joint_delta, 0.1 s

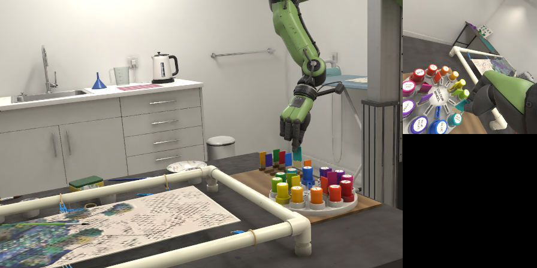R joints -53 69 99 -44 105, 232 -564 141, -7 -10 -99, 65 -76 3, 0, tips 15 38 125, 16 52 126, 6 44 66, -10 41 59. Torso joints 891. Base. Camera 1370 -1036 450, -96 18 -21, 20 98 -7

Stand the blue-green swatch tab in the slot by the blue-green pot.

R568434500422486500t501508498i501492497m500500500r500500500 B500500500
